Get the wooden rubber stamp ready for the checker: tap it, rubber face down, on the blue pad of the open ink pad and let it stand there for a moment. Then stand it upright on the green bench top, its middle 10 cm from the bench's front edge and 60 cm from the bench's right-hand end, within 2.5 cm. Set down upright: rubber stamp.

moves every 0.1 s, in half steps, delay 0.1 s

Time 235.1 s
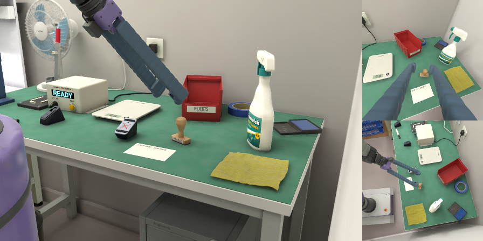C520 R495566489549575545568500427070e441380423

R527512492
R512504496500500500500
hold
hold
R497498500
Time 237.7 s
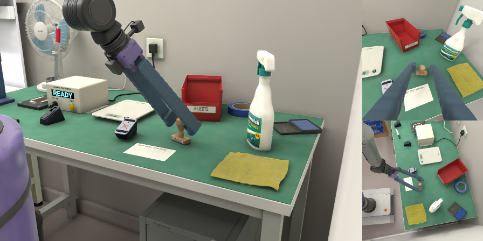C520 R502587490548575545569500427054e452399442

R499498498500500500460
R499498498500500500471
hold
hold
hold
R500482500
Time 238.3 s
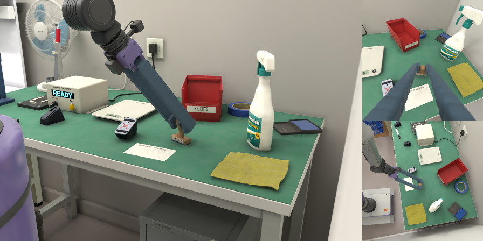C520 R502587490548575545569500427027e452399442

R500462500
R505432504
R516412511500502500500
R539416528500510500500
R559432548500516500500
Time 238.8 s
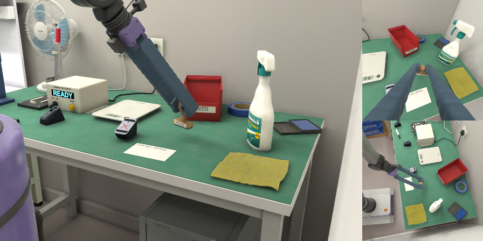C520 R505573492548576544568500426027e449388431

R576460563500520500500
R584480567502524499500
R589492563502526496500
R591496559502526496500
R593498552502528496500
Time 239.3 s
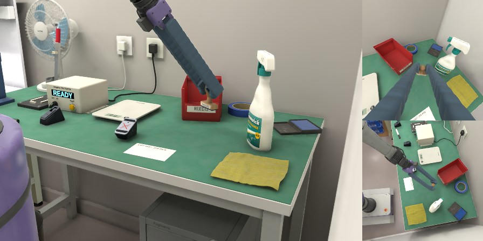C520 R529566510556577531549500413026e453388430

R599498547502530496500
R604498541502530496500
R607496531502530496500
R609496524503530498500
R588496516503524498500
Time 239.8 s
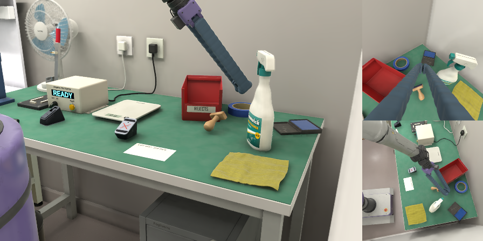C520 R556566521563577514523500403000e464402441

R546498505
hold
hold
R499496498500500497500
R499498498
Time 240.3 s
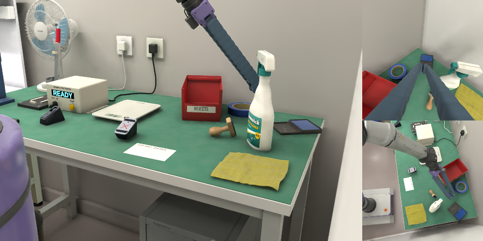C520 R562566522564576512518500402000e466405442

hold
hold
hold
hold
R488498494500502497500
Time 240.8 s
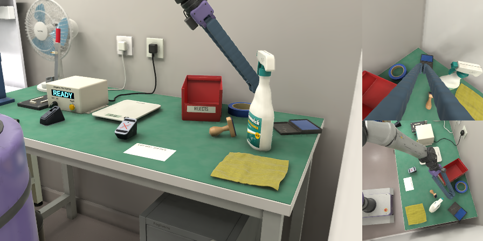C520 R562566522565576512518500402000e466405443

R471500489501504494500
R452506484499510488500
R437510478498516484500
R430514475497520477500
R429514474498524474523
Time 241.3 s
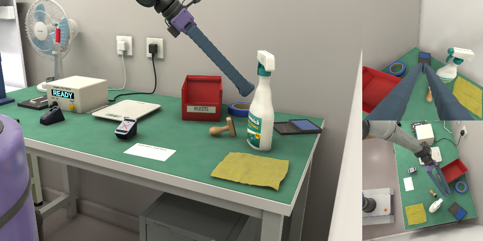C520 R551568518572569506509499400000e458408448

R432514474498524474500
R436516473498524474540
R438520472498524474500
R438524475498524474531
R438526472498522474500
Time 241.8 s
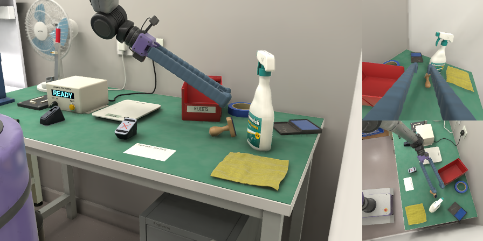C520 R532575511586549486485498401064e436431468

R438528469497520477500
R445528471498516481500
R457524477499512488500
R469518483501506494500
R480510487
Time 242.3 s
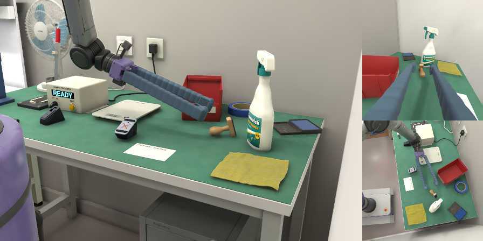C520 R519582505590536474472500404070e424451476

R490504493500500500500
hold
hold
hold
hold
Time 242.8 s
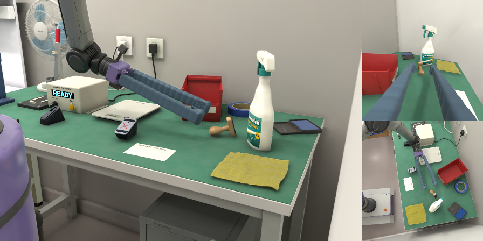C520 R518583504590536474472500404070e423452476

hold
R510508497
R519522495
R531536494
R535538493
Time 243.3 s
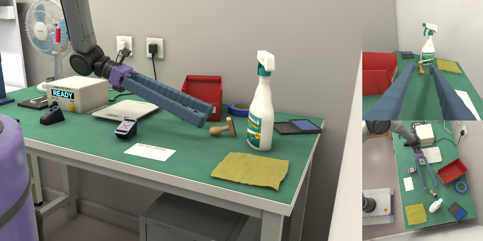C520 R521587504590536474472500404070e425454477

R533536490
R525530490
R518520494
R514512495
hold
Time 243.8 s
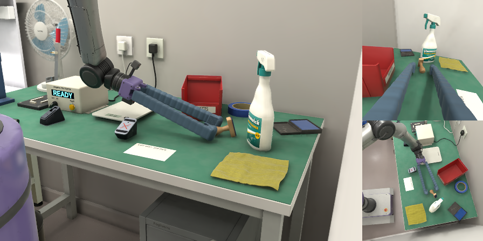C520 R528596502590536474472500404070e431462479

R500498497
R499496498500500500460
R499496498500500500460
R499496498500500500460
R500496500500500500460
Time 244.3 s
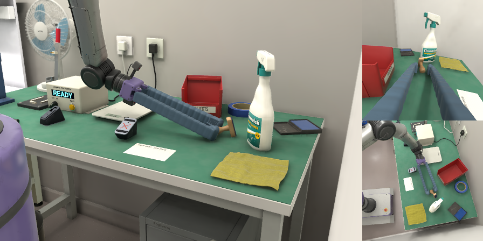C520 R528596502590536474472500404029e431462479

R502496499500500500490
R499496498500500500490
R499496498500500500490
hold
hold
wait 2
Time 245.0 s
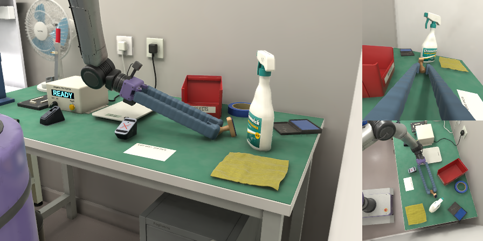C520 R529596502590536474472500404028e431462479

hold
R499482498
R500462500502500499500
R499438506506502501500
R500424510510506500500
R503428513520510497500
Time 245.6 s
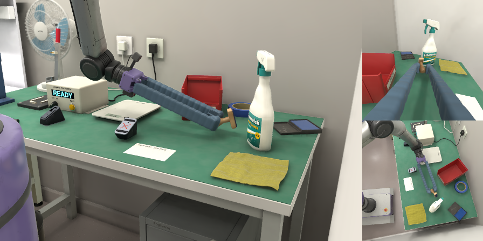C520 R529585504589537474471504404028e431452476

R503440513530514492500
R500448513532516493500
R500452513532518493500
R503456510535518493500
R504460512534516492500
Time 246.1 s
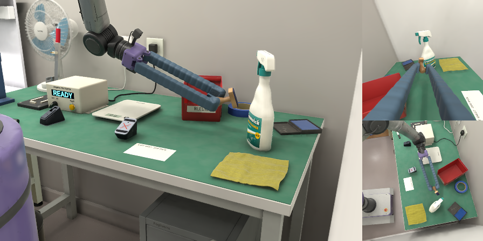C520 R529572507587540473458533415028e433441472

R507462512532516493500
R508464514532518493500
R513470513534518494500
R514474515534518494500
R515476516532518493500
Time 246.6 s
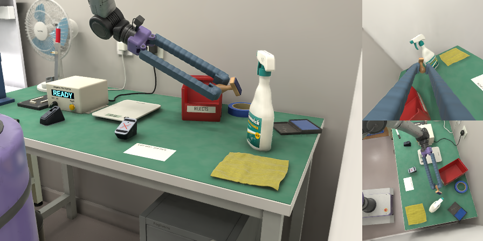C520 R532564511585544471449556435028e435437470

R518478517532518493500
R518480517532518493500
R519482515532518493500
R521486517532518493500
R522490516532518493500
